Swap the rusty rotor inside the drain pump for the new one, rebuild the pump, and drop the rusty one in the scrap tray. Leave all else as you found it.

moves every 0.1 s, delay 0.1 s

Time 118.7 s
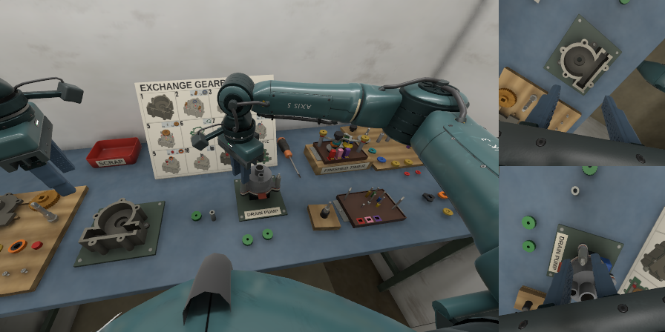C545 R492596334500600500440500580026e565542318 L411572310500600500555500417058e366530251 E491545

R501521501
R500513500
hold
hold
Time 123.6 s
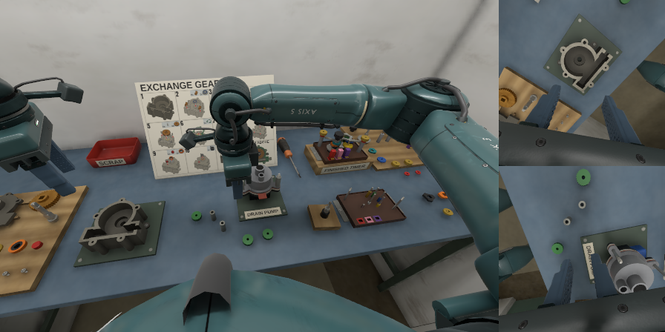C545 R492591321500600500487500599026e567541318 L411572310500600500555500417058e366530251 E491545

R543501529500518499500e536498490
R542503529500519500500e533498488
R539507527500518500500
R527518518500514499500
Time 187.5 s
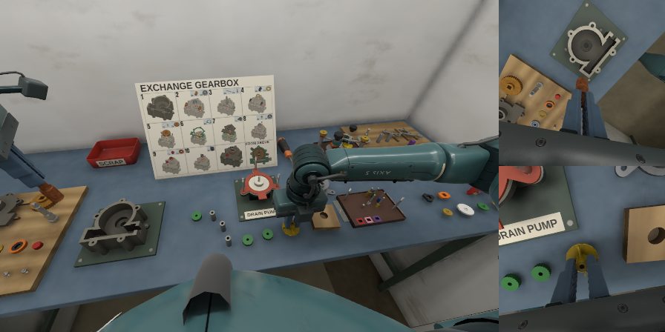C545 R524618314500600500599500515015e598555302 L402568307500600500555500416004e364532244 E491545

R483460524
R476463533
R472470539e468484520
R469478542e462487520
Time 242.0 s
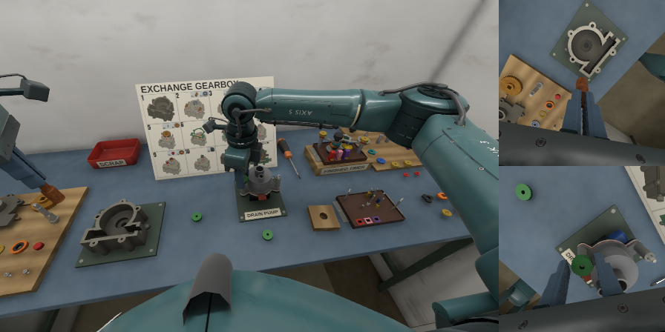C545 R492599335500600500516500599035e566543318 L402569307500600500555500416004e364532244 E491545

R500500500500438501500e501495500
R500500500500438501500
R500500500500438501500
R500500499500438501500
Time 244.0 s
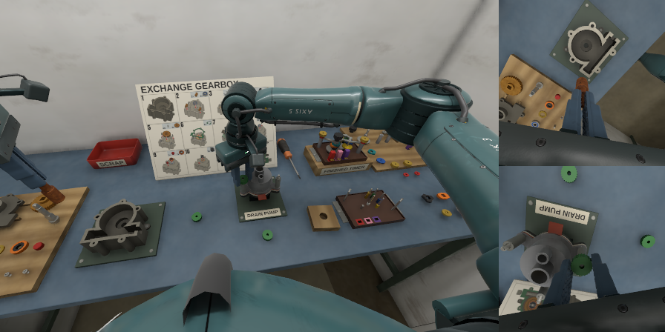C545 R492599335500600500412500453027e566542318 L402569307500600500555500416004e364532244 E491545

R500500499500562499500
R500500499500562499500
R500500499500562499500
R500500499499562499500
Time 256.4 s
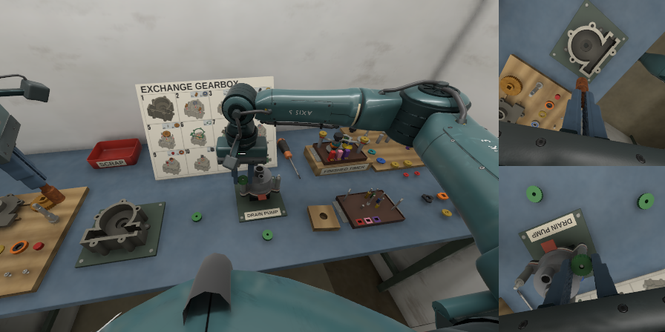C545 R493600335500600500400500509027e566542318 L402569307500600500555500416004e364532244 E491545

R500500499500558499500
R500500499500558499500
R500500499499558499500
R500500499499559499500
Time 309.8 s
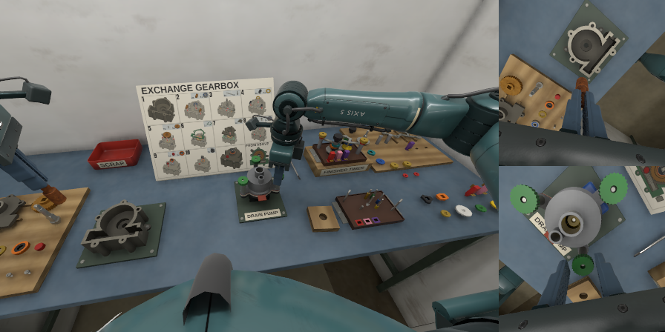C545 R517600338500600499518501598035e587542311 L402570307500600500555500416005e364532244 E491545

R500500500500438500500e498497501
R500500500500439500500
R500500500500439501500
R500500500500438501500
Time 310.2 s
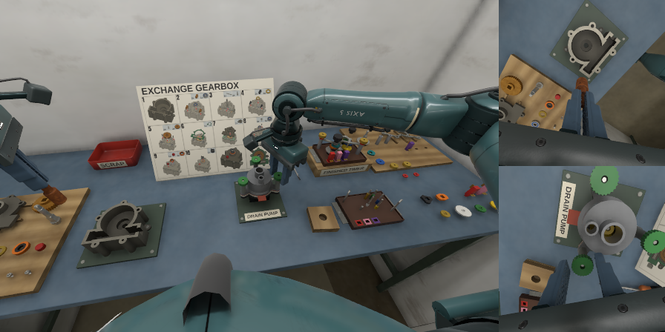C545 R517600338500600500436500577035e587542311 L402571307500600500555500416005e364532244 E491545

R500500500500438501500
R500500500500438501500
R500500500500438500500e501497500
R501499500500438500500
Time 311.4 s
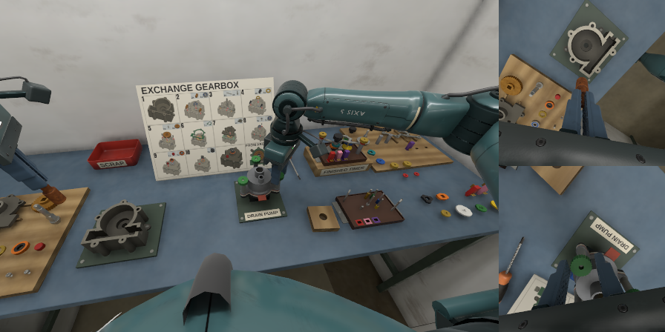C545 R517600338500600500447500415035e587542311 L402570307500600500555500416005e364532244 E491545

R500500500500561499500
R500500499500562499500
R500500499500562499500
R500500499500562499500
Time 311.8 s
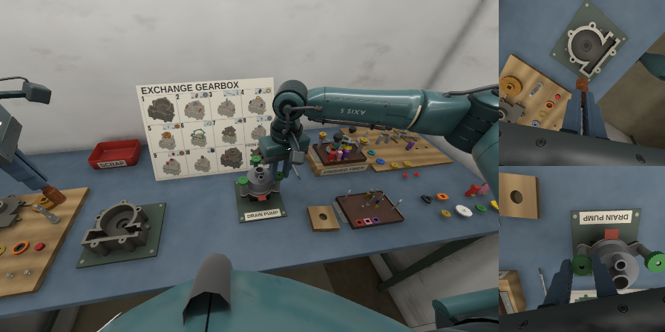C545 R517600338500600500403500477027e587541311 L402570307500600500555500416005e364532244 E491545

R500500499500562499500
R500500499500562499500
R500500499499562499500
R500500499499562499500e498498501
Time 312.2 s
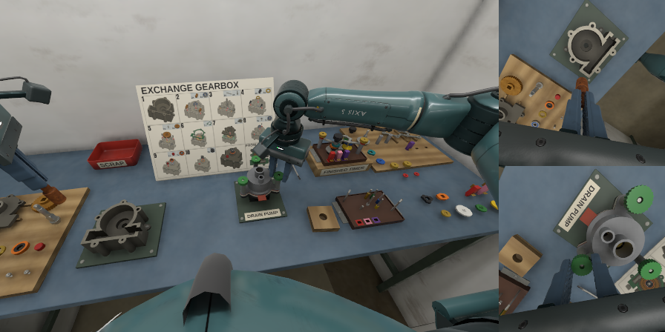C545 R517600338499600500420499560026e587542311 L402570307500600500555500416005e364532244 E491545

R500500499499562499500
R500500499499562499500
R501500499499562499500
R501500499498562499500
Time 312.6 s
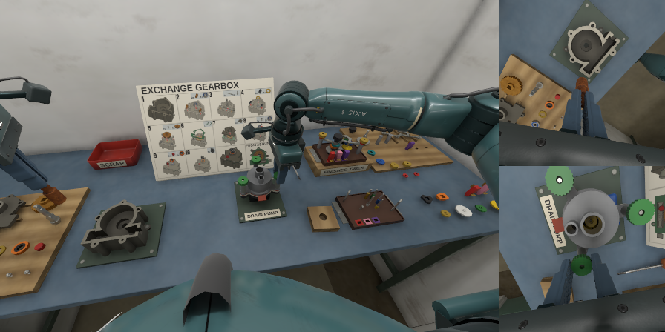C545 R517600338499600501496499600026e588542311 L402570307500600500555500416005e364532244 E491545

R500500499498562499500
R500500499498562499500e498499501
R500500499499562500500
R500500498499562500500
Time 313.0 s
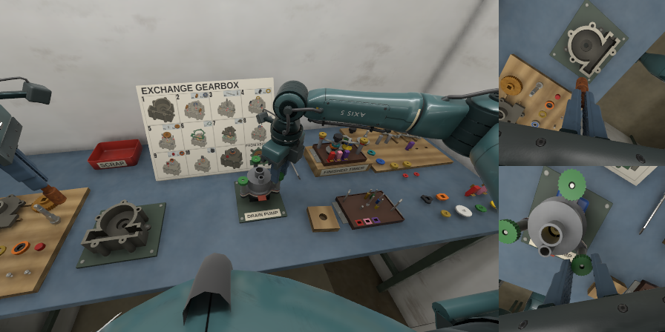C545 R517600338500600501575500566026e587543311 L402570307500600500555500416005e364532244 E491545

R500500498499562500500
R500500498499562500500
R500500498499562500500e498498501
R500500498499562500500
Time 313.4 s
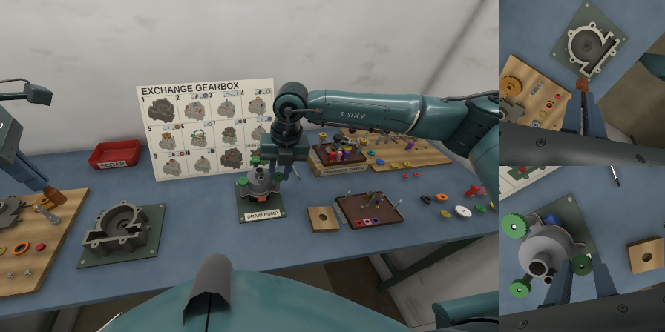C545 R517601338500600501599500484026e587544311 L402571307500600500555500416005e364532244 E491545

R500500498499562500500
R500500498499562500500
R500500499499562500500
R500500499499558500500
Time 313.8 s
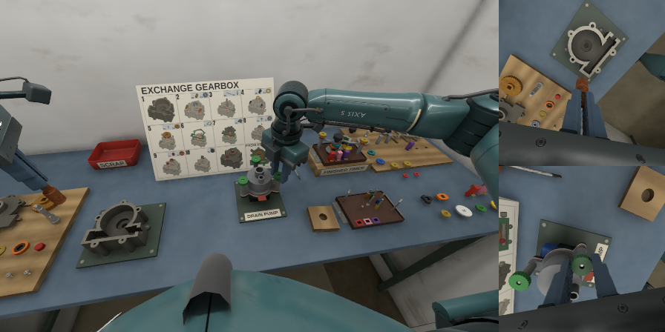C545 R517600338500600501550501414026e587543311 L402570307500600500555500416005e364532244 E491545

R500499499499538500500
hold
hold
R500499499499500500500
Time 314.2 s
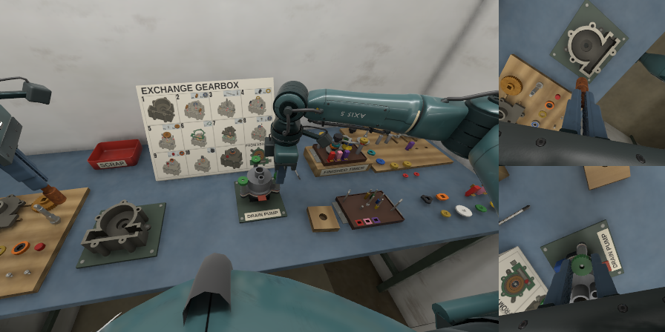C545 R517600338500600501497501400026e587544311 L402570307500600500555500416005e364532244 E491545

R500499499499496500510
R500499499499476500509
R500500499499453500500e498497501
R499500500500441500500
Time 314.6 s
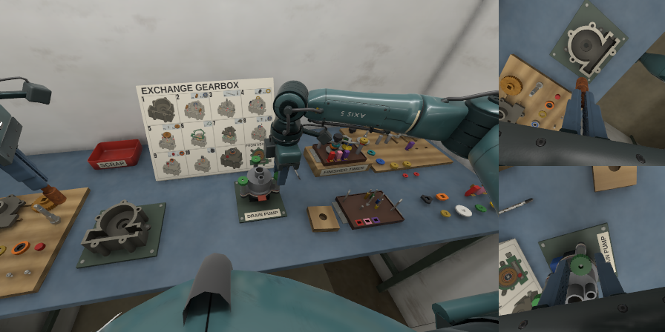C545 R517600338500600501519501402035e587544311 L402570307500600500555500416005e364532244 E491545

R500500500500438501500
R500500500500438501500
R500500500500438500500
R500500500500438500500e498497501
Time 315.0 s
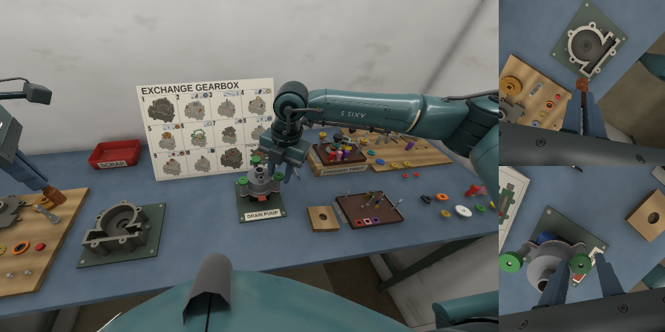C545 R517600338500600500588500452035e587543311 L402571307500600500555500416005e364532244 E491545

R500500500500438501500
R500500500500438501500
R500501500500438501500
R500500500500438501500
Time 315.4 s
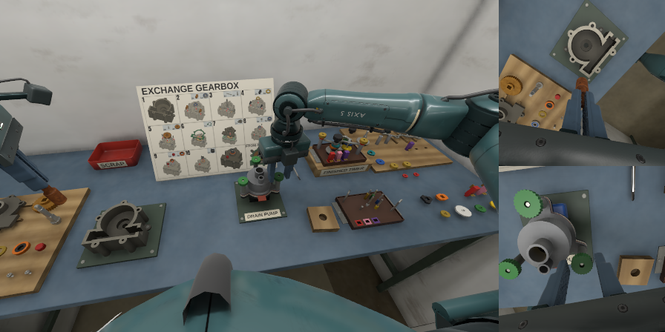C545 R517600338500600500593500537035e587543311 L402571307500600500555500416005e364532244 E491545

R500500500500438501500
R500500500500438501500e501495500
R500500500500438500500
R500500500501438500500
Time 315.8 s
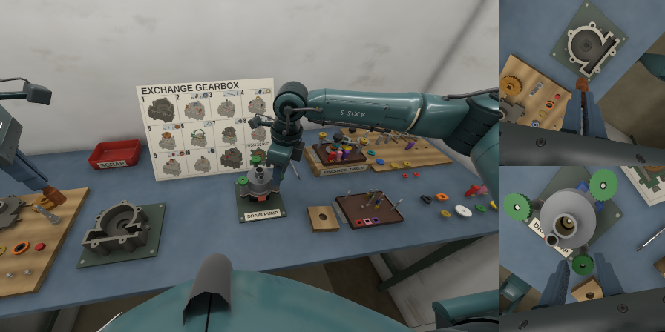C545 R517600338500600500530501595035e587542311 L402570307500600500555500416005e364532244 E491545

R500500500500438501500
R500500500500438501500
R500500500500439501500
R500500500500438501500
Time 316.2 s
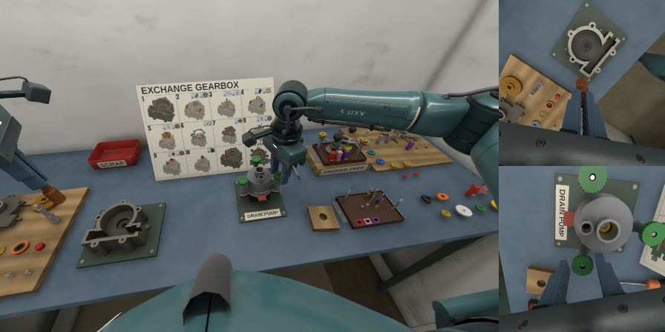C545 R517600338500600500445500584035e587542311 L402570307500600500555500416005e364532244 E491545

R501500500500438500500
R501500500500438500500e501496500
R500501500500438501500
R500500500500438501500
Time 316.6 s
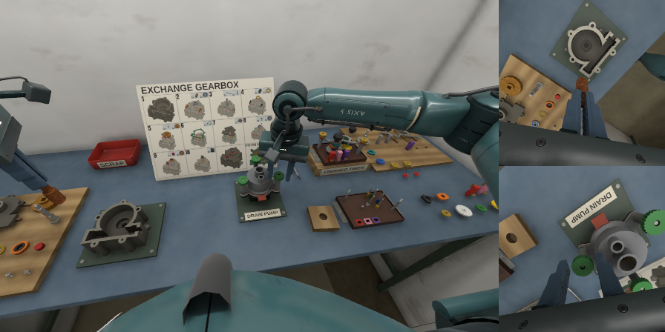C545 R517600338500600500401500511035e587542311 L402570307500600500555500416005e364532244 E491545

R500500500500438501500
R500500500500438500500
R500500500500442500500
R500500500500463500500
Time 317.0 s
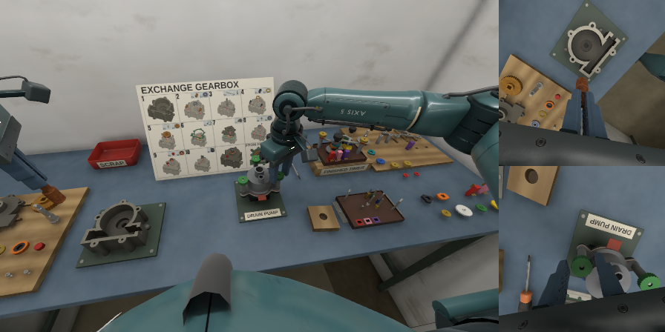C545 R517600338500600500429500430035e587542311 L402570307500600500555500416005e364532244 E491545

R500500500500485500500
hold
hold
R500500500500525500465e500497500
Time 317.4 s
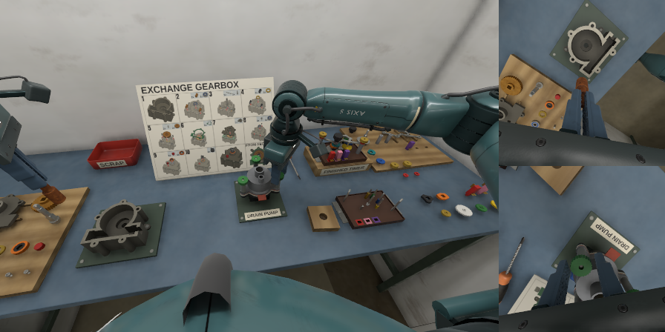C545 R517600338501600500447500415035e587542311 L402570307500600500555500416005e364532244 E491545

R500500500500550500500
R500500500500562500500
R500500500500562499500
R500500500500561499500
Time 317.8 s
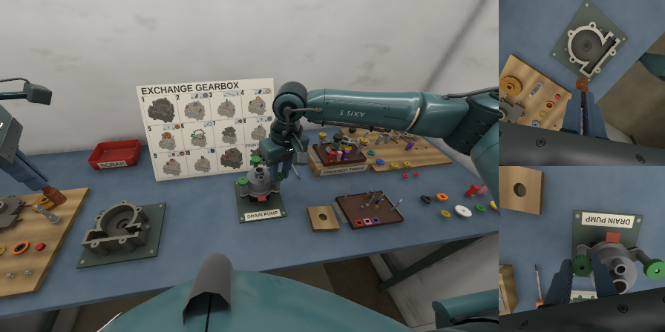C545 R517601338500600500406500467026e587542311 L402571307500600500555500416005e364532244 E491545

R500500500500562499500e501497500
R500500500500562499500
R500500500500562499500
R500500500500562499500
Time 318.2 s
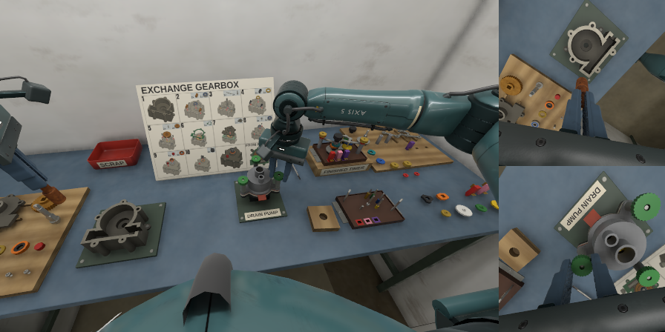C545 R517600338499600500414500552026e587541311 L402570307500600500555500416005e364532244 E491545

R501500499499562499500
R501500499499562499500
R501500499499562499500
R501500499499562499500
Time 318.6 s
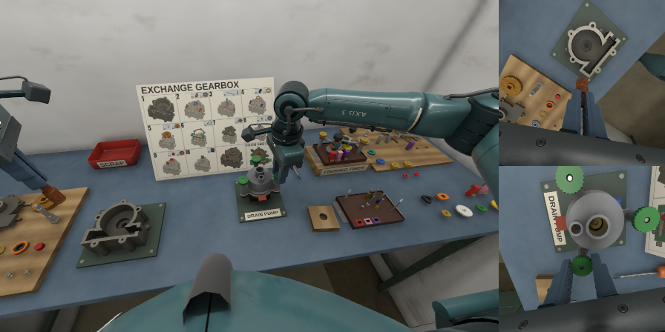C545 R517600338499600501485499599026e588542311 L402570307500600500555500416005e364532244 E491545

R501500499498562499500e498498501
R501500499498562499500
R501499498498562499500
R501499498499562499500
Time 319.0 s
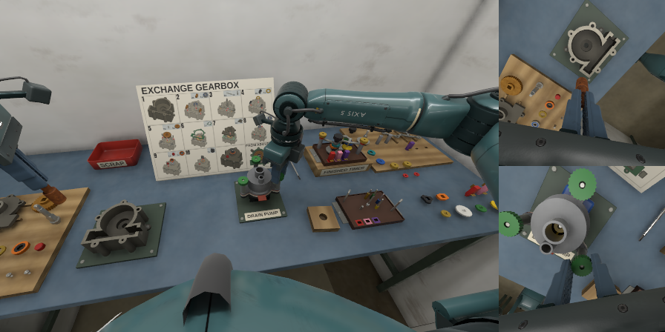C545 R517600338499600501567500574026e587542311 L402570307500600500555500416005e364532244 E491545

R500499498499562499500
R500499498499562500500
R500499498499562499500
R500499498499562499500e498498501
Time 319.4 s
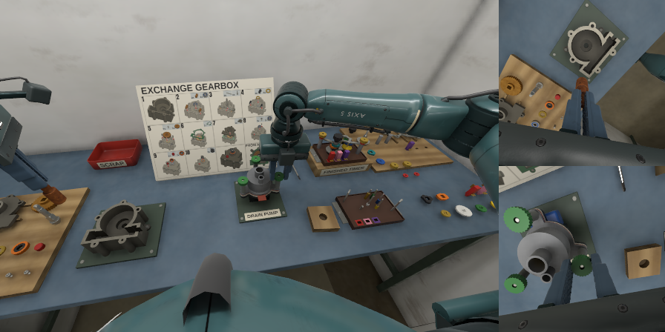C545 R517600338500600501600500495026e587543311 L402570307500600500555500416005e364532244 E491545

R500499498499562499500
R500499498499562499500
R500499498499562499500
R500499498499562499500
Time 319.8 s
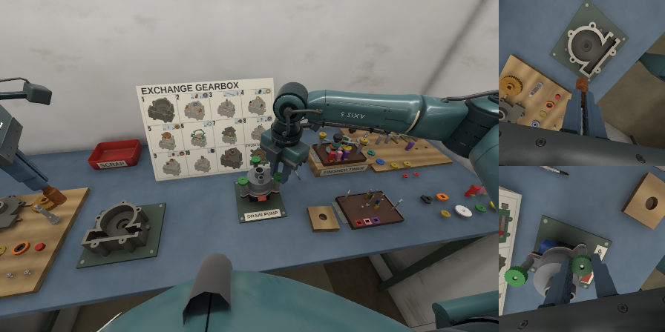C545 R517601338500600501559501419026e587543311 L402571307500600500555500416005e364532244 E491545

R499499498499557500500e498499501
R499499499499537500500
R499499499499515500500
hold
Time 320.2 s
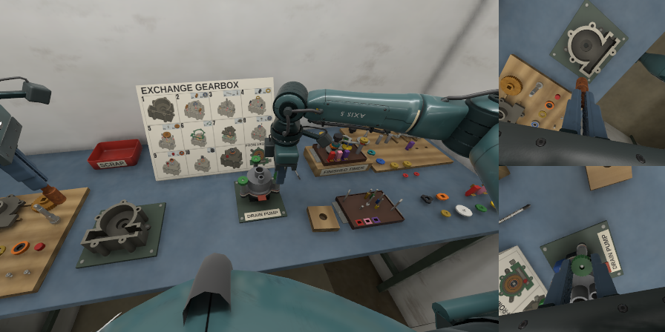C545 R517600338500600501498501400026e587543311 L402570307500600500555500416005e364532244 E491545

hold
R499499499499475500510
R499499499499450500509
R500500500499439501500
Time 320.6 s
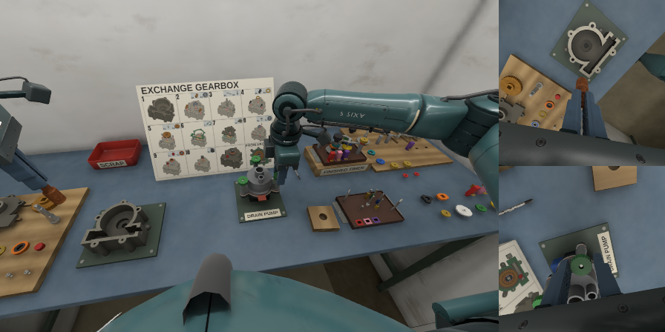C545 R517600338500600501519501402035e587543311 L402570307500600500555500416005e364532244 E491545

R500500500499439501500
R500500500500438501500e500498500
R500500500500438500500
R500500500500438500500
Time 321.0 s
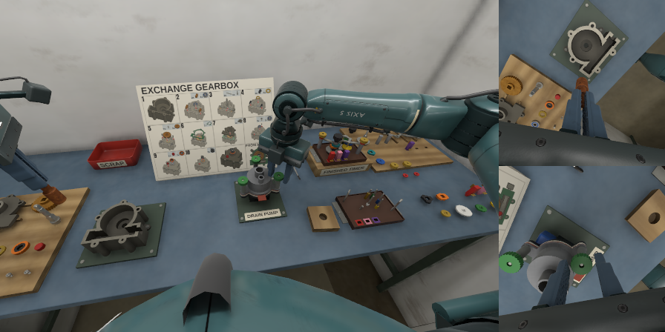C545 R517600338500600500588500452035e587543311 L402570307500600500555500416005e364532244 E491545

R500500500500438501500
R500500500500438501500e500497500
R501500500500438501500
R500500500500438501500
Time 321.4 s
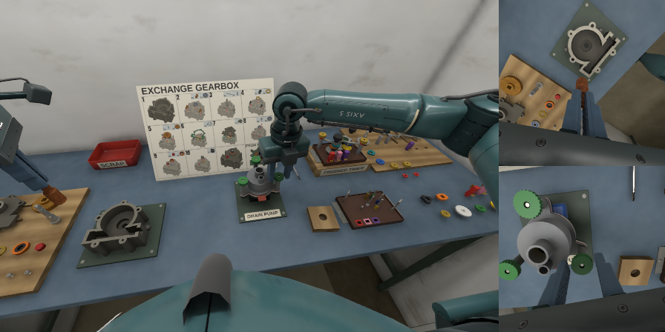C545 R517601338500600500593500538035e587543311 L402571307500600500555500416005e364533244 E491545

R500501499500438501500
R500500500500438501500
R500499500500438501500
R500499500500438501500
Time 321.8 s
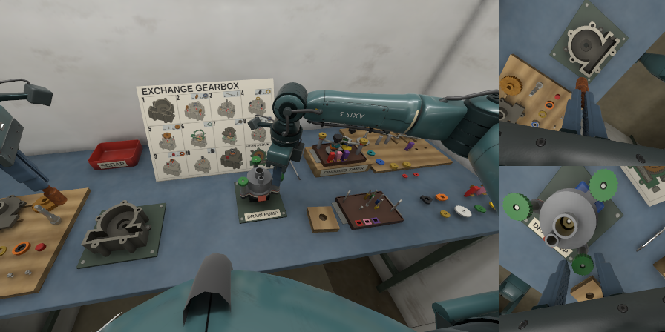C545 R517601338500600500530500596035e587543311 L402571307500600500555500416005e364532244 E491545

R500500500500438501500e499496501
R500500500500438501500
R500500500501438501500
R500499500500438501500
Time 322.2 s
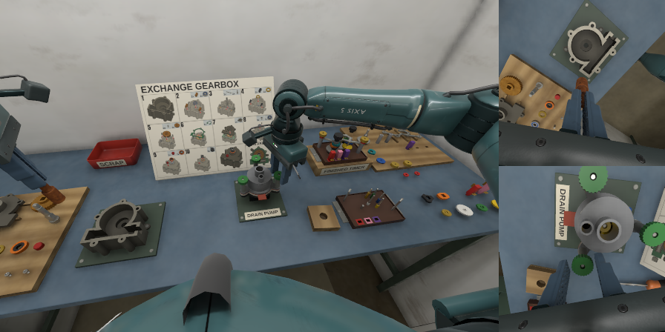C545 R517599338500600499445500583035e587541311 L402569307500600500555500416005e364532244 E491545

R501500500500438500500
R500500500500438500500
R500501500500438501500e500497500
R500500500500438501500
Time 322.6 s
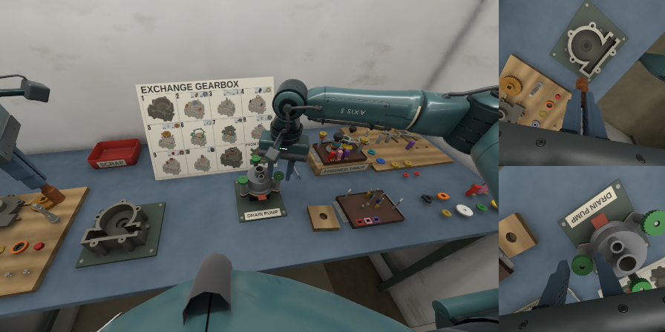C545 R517600338500600500400500510035e587542311 L402570307500600500555500416005e364532244 E491545

R500500500500438501500
R500500500500439501500
R500500500500443500500
R500500500501462500500
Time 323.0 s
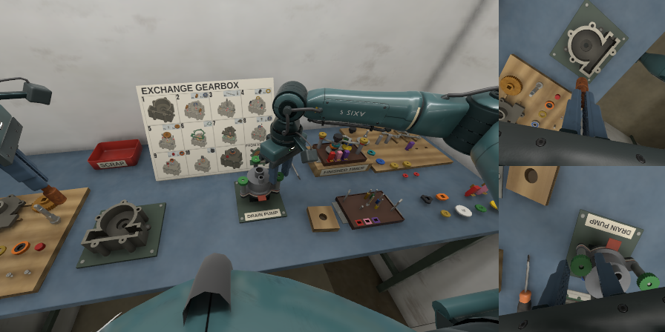C545 R517600338500600500429500430035e587542311 L402570307500600500555500416005e364532244 E491545

hold
hold
hold
R500500500499525500465
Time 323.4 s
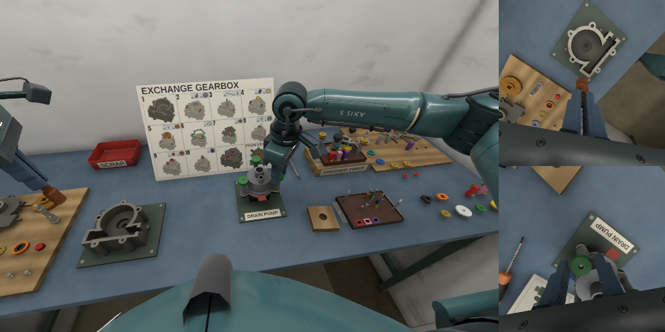C545 R517600338500600501447501415035e587542311 L402570307500600500555500416005e364532244 E491545

R500500500499549500500e501497500
R500500500500561499500
R500500499500562499500
R500500499500562499500
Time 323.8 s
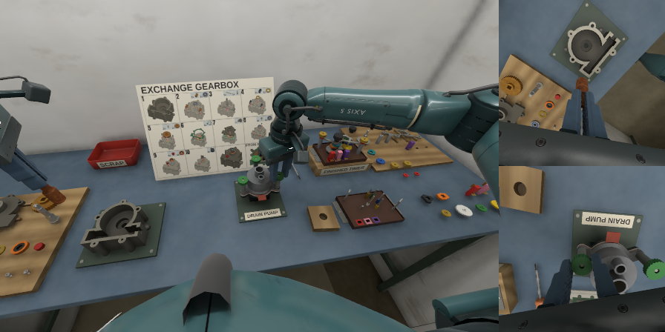C545 R517600338500600500406500466027e587541311 L402570307500600500555500416005e364532244 E491545

R500500499500562499500
R500500499500562499500
R500500499499561499500
R500500499499561499500
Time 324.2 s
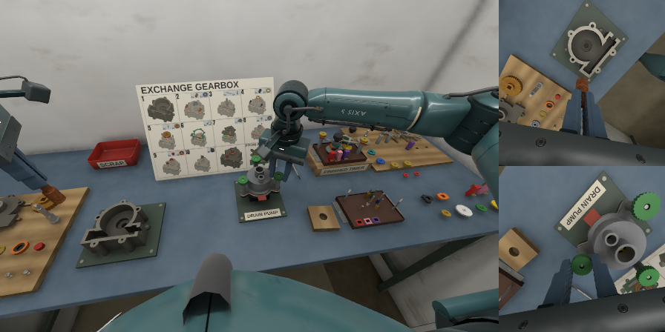C545 R517600338499600500414499551027e587542311 L402570307500600500555500416005e364532244 E491545

R500500499499562499500e498497501
R500500499499563499500
R500500499499562499500
R500500499499562499500
